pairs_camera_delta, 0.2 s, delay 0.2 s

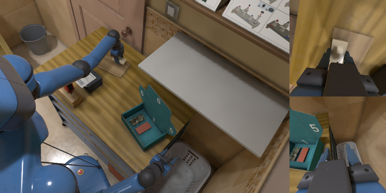R 126 300 1126, 52 -19 83, 73 60 -32, 52. L -176 -259 1547, 6 48 87, -43 80 -42, 45. Base. Camera 1241, 7 -52 -85

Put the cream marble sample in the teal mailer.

R: position x=+0 y=+1 z=+0 rotation rx=+0.1 ry=+0.0 rz=+0.0 grip=+1 | L: position x=+47 y=+37 z=-51 rotation rx=-0.2 ry=-2.3 rz=-9.9 grip=-10 | base forward=+0 left=+0 turn_left=+0.0
